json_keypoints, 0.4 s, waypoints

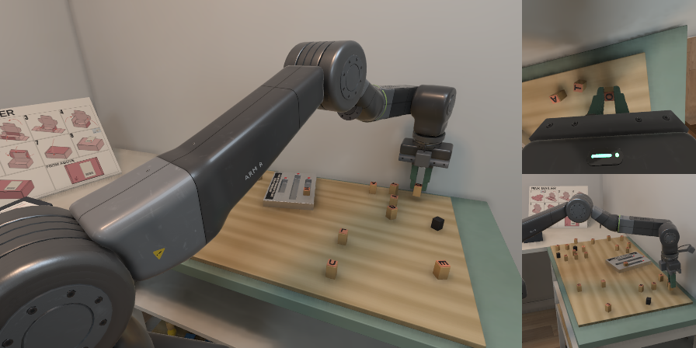R 691 -490 61, 13 -5 -99, -37 -93 0, 17. Camera -87 -232 423, 89 20 -41, 20 -98 -4
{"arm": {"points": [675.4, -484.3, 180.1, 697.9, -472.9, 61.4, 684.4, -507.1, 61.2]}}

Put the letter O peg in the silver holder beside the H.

{"arm": {"points": [671.8, -409.7, 213.4, 690.7, -405.2, 94.6, 685.0, -424.4, 94.6]}}
